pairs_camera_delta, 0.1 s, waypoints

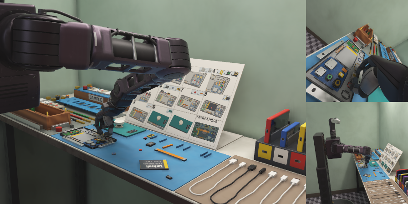R -167 115 1090, -3 97 24, -72 -19 67, 5, tips 15 27 90, 16 51 91, 5 38 54, -9 35 48, -18 35 44. Base. Camera 387, 3 -97 -24

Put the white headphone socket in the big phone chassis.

position x=+1 y=+5 z=+3 rotation rx=-0.1 ry=+0.3 rz=+0.0 grip=-4 thumb thumb_x=+1 thumb_y=+4 thumb_z=-1 index index_x=+0 index_y=-3 index_z=-1 middle middle_x=+0 middle_y=+0 middle_z=+0 ring ring_x=+1 ring_y=-2 ring_z=+1 little little_x=+0 little_y=+0 little_z=+0 | base forward=+0 left=+0 turn_left=+0.0
